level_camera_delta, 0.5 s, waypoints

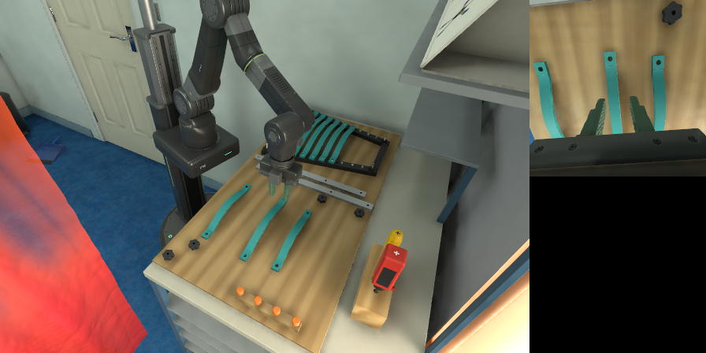R 50 645 638, 0 100 1, 88 0 -48, 34. Base. Camera 745, 1 67 74, 100 -1 0

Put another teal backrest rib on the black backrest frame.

R460500448499499500500 B500500500
